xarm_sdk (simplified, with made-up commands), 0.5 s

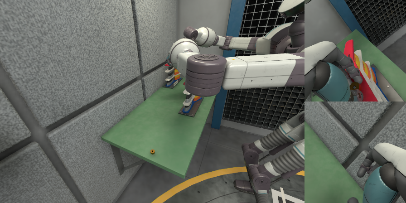R 714 -299 1122, -1 0 -100, 99 17 -1, 31, tips 24 22 136, 24 94 138, 9 54 93. L 583 -157 1069, 1 -1 -100, 36 93 -1, 13, tips 22 -40 153, 33 -73 154, 8 -74 154. Base. Camera 545 826 1422, 29 -82 -49, -95 -29 -8
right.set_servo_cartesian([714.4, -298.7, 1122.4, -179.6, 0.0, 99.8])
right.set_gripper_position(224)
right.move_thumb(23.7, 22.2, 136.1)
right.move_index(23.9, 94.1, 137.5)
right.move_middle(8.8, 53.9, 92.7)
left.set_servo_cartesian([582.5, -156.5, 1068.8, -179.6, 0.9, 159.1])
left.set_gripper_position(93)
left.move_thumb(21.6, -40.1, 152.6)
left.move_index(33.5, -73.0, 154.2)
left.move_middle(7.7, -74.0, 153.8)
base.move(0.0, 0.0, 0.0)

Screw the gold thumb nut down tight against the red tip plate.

right.set_servo_cartesian([712.9, -298.2, 1123.5, -179.7, 0.1, 99.8])
right.move_thumb(23.7, 22.2, 136.0)
right.move_index(23.9, 94.0, 137.5)
right.move_middle(8.8, 54.0, 92.8)
left.set_servo_cartesian([584.1, -158.0, 1068.8, -180.1, 0.4, 163.5])
left.set_gripper_position(107)
left.move_thumb(21.6, -39.0, 152.6)
left.move_index(33.7, -74.0, 154.3)
left.move_middle(7.8, -74.9, 153.8)
base.move(-0.4, 0.2, 0.0)
